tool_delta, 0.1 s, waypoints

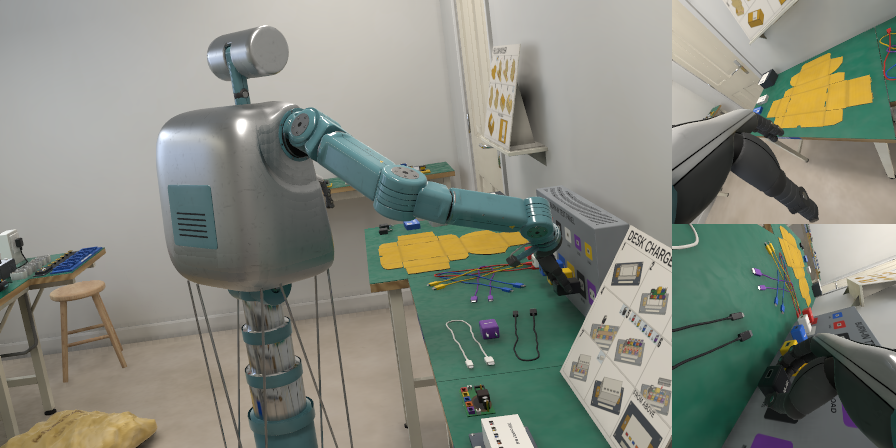R 425 542 1670, 44 90 1, 1 -2 100, 29, tips 16 24 124, 26 68 125, 8 69 125. L -119 409 2296, 0 100 0, -71 0 -70, 96, tips 15 12 123, 21 -106 124, 4 -106 125. Base. Camera 1424, -3 20 98, 99 15 0

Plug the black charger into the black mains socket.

R487501503500499500486t504545478i495474490m498477490 L500500500 B500500500
